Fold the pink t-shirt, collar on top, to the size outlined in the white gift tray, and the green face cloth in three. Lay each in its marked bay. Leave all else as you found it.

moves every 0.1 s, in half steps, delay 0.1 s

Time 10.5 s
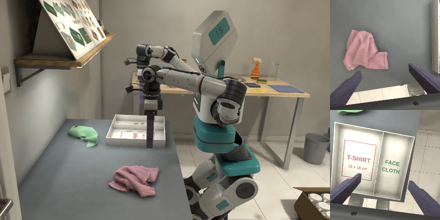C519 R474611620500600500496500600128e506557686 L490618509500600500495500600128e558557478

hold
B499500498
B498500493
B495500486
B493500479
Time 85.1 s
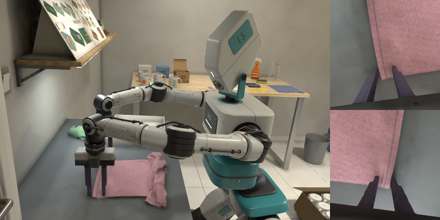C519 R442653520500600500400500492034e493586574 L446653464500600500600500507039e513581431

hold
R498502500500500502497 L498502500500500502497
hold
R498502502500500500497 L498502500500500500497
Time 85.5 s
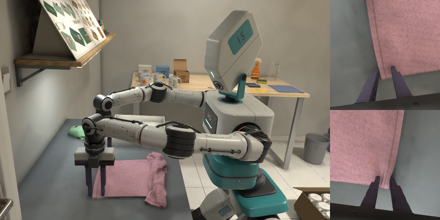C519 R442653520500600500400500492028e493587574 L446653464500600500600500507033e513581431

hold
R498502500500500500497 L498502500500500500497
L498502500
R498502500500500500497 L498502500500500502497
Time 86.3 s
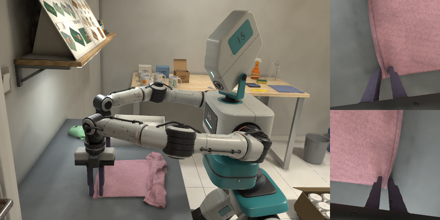C519 R442653520500600500400500492017e493587575 L446653464500600500600500507022e512581431

hold
R498502500500500500497 L498502500500500500497
hold
R498502500500500500497 L498502500500500502497
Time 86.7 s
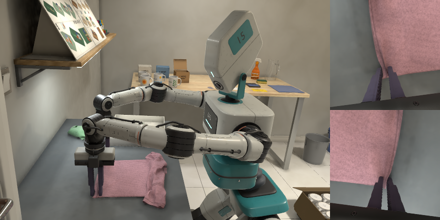C519 R442653520500600500400500492012e493587574 L446653464500600500600500507017e512581431

hold
R500502500500500500497 L500502500500500500497
hold
L500504500500500500497
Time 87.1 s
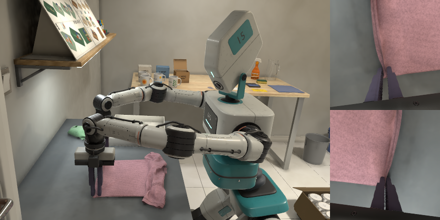C519 R442653520500600500400500492004e493587574 L445653464500600500600500507012e513581431

hold
L500502500500500500497
R498502500500500500507
hold
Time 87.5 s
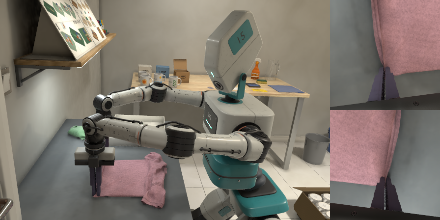C519 R442653520500600500400500492004e493587575 L445653464500600500600500507004e513581431

hold
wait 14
R500498500500500502504 L500500500500500500497
R502496500 L502498500
R506488501500500502500 L506490501502500502500
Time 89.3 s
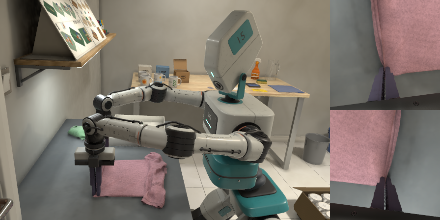C519 R442652520500600500400500492004e493586575 L445652464500600500600500508004e513581431

R510482502501502504500 L508482500501502504504e513480487
R514474503501502506500 L510474500499502506500
R516470501499502506500 L514468501499500506500
R520462502499502506500 L516462501500500508500
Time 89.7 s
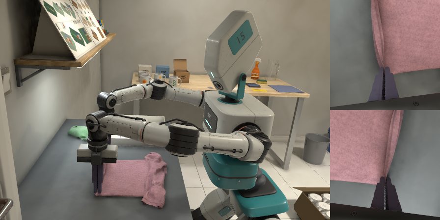C519 R443649521496600500400496493004e493584579 L447649465497600500600503507003e515578428

R524458503501502506500 L520454502500502508500
R528450502500502508500e510460527 L524450503500504508500
R530446503500502510500 L526446504500502510500
R534444503498502510500 L530442503499502512500
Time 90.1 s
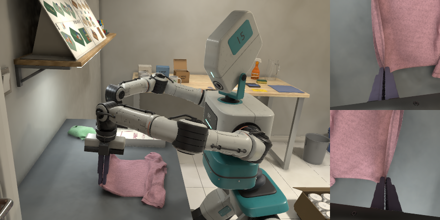C519 R448640521490600500401490495004e495577585 L451640465491600500599509505003e520573423

R534444503498502510500 L532442503502502511500
R536442506498500510500 L534442503504500509500e536472477
R538442504496500509500 L536444504504498509500
R538444504496500507500e519464525 L538444504502500509500
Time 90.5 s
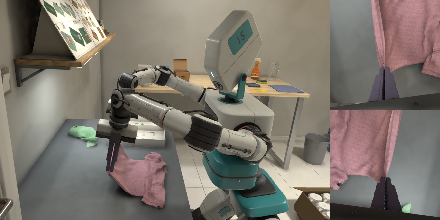C519 R456627522482598498402482496004e498569592 L458627466482598501598518505003e528567417

R538444504496500507500e522462523 L538444504502500509500
R538446504496500509500 L538446504504500509500
R540446505496500509500 L540446505504500509500
R538444504498502510500 L540444505502500509500
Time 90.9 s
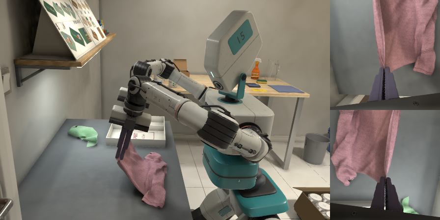C519 R464615523475597494403475497004e502561598 L466615467474597503596526506003e536563412

R538444504498502510500 L538444504502500509500
R538444504496500509500 L538446504504500509500
R536444504496500507500 L538446504504498509500e533484489
R534442503496500507500 L536442504502498509500e532480493
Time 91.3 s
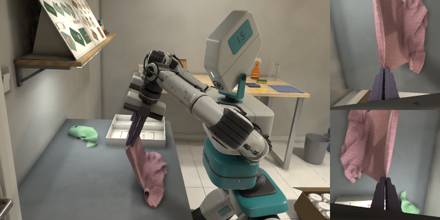C519 R473602524468594492406467498004e507555602 L475602468467594505594533506003e543560409

R534440503496500509500 L534442503502500509500e528484496
R534442503498500510500 L530442503503500507500e525486497
R530442503498502508500e530468503 L530442503503500507500
R530440503497502505500 L530440504503500507500
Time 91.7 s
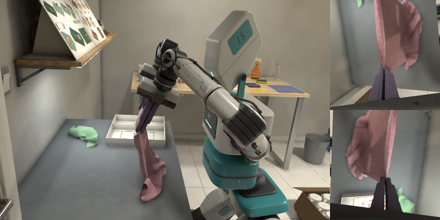C519 R480590525461592490408461499004e512549604 L483590469461592507592539508003e549557408

R530438504496500507500 L530440504502498509500
R528440504496500507500 L528440504502498509500
R526442504498502508500 L526442504503500507500
R522448501499502506500 L522448503503500505500
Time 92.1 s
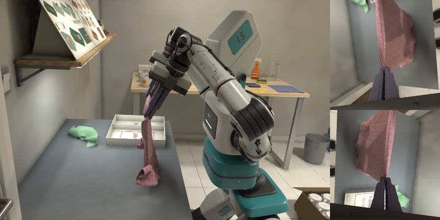C519 R487576526456589487410456501004e518544605 L489577470455589508589544509003e554553408

R520454500499500506500 L520454502503500505500
R516460501499500506500e523482499 L516460501501498504500e517484506
R514466501 L514466501501498504500
R510472502497500503500 L512472501501500504500
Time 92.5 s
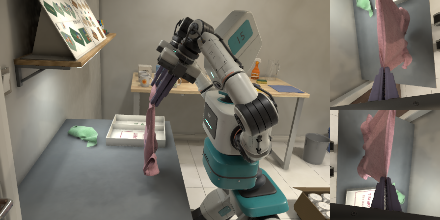C519 R491566526452587487412452502004e523539603 L493566470452587509587547510003e556550410

R508478502 L508480502
R506486501 L504486501500500502500
R504492499 L502492500
R500496498500500502500 L500496500
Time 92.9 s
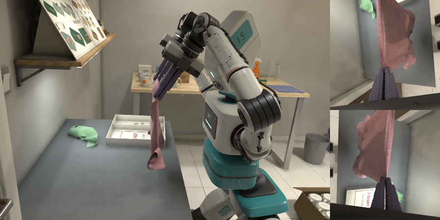C519 R493561527451586485413451503004e525538603 L495561471450586510586549511003e558548411

hold
hold
hold
hold
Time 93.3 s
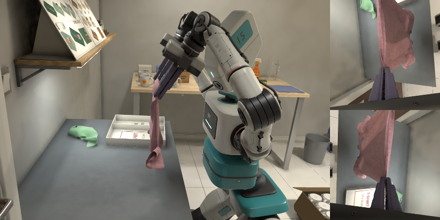C519 R493560527450586485413450503004e525537603 L495561471450586510586549511003e558548411

hold
hold
hold
hold
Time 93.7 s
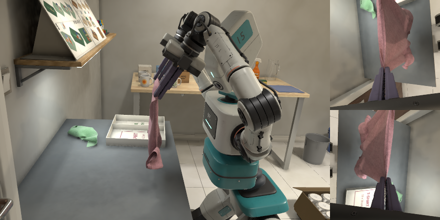C519 R493560527450586485413450503004e525537603 L495561471450586510586549511003e558548411

hold
hold
hold
hold
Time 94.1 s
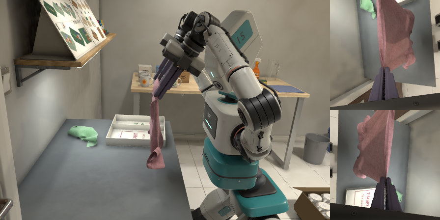C519 R493560527450586485413450503004e525537603 L495561471450586510586549511003e558548411

hold
hold
hold
hold
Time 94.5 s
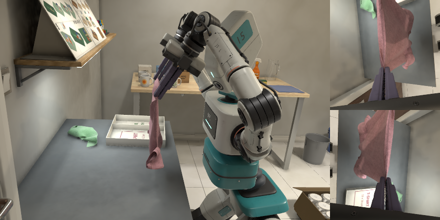C519 R493560527450586485413450503004e525537603 L495561471450586510586549511003e558548411

hold
R504500501500500498500 L504500499502500500500
R508502502498500498500 L508500500502500498500
R514504501495500495500 L514502501505502495500
